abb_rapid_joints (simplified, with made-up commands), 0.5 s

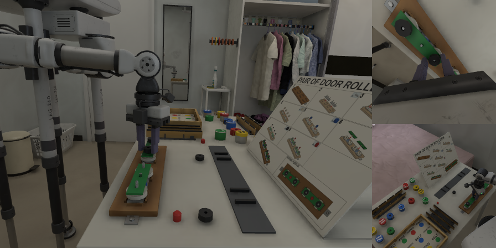R joints 99 95 -92 121 -87 86 -57, 563 -259 55, 0 0 -100, 98 -19 0, 33. Torso joints 552. Base. Camera 792 -794 274, -22 94 -25, 97 23 4
MoveAbsJ [99.5,94.5,-91.7,121.5,-87.1,86.1,-56.9], v10, fine, tool0;
g_MoveTo 32.7;
Set_torso [552.4];
Set_base [0.0,0.0,0.0];

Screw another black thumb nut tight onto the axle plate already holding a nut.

MoveAbsJ [99.6,93.9,-90.8,121.4,-87.0,87.1,-125.5], v10, fine, tool0;
Set_torso [548.8];
Set_base [-0.2,0.0,0.0];
